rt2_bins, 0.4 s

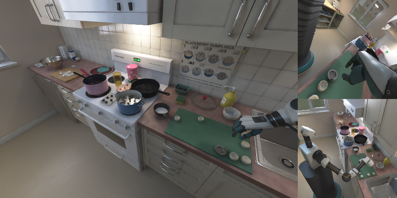R 422 -422 1074, 4 17 -98, 23 96 18, 10, tips 15 29 124, 15 64 126, 6 44 74, -10 41 66, -22 39 59. Base. Head 2 38. Camera 78 -4 1564, 79 3 -62, 3 -100 0

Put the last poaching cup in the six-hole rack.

0 129 129 118 128 128 130 230 128 128 128 128 128 128 128 128 128 128 128 128 128 128 128 128 128 128 128 128
